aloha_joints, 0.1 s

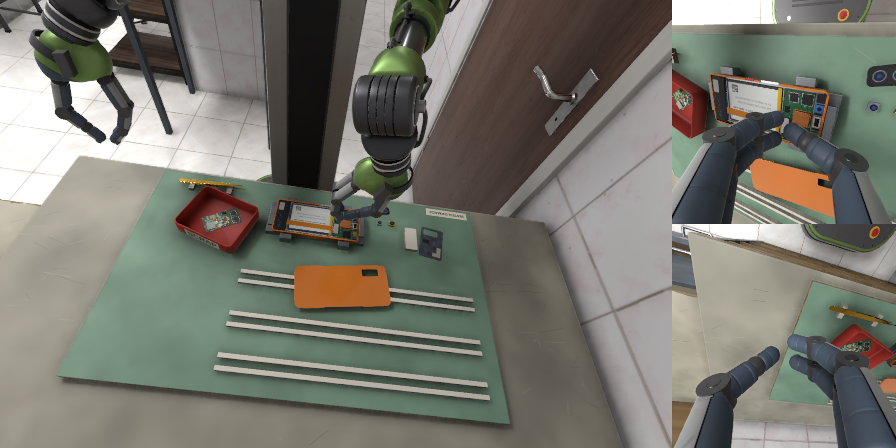R joints 8 -24 118 -32 -66 -105, 383 -301 981, 25 8 -97, -32 95 0, 8, tips 0 -13 145, 12 12 147, -12 12 147. L joints -14 -2 90 -18 -91 -78, 435 117 909, -1 -37 -93, 3 93 -37, 0, tips 0 8 144, 12 -9 146, -12 -9 146. Torso joints 827. Base. Camera 797 59 1388, -57 7 -82, -6 99 13
[-0.238, -0.037, 1.571, -0.311, -1.597, -1.361, 0.00, 0.000, 0.008, 0.144, 0.012, -0.009, 0.146, -0.012, -0.009, 0.146, 0.140, -0.416, 2.056, -0.563, -1.146, -1.831, 0.06, 0.000, -0.013, 0.145, 0.012, 0.012, 0.147, -0.012, 0.012, 0.147, 0.827, 0.000, 0.000, 0.000]

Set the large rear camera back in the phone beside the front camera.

[-0.242, -0.047, 1.602, -0.387, -1.642, -1.353, 0.04, 0.000, 0.011, 0.145, 0.012, -0.011, 0.147, -0.012, -0.010, 0.147, 0.140, -0.416, 2.055, -0.563, -1.145, -1.831, 0.06, 0.000, -0.013, 0.145, 0.012, 0.012, 0.147, -0.012, 0.012, 0.146, 0.827, 0.000, 0.000, 0.000]
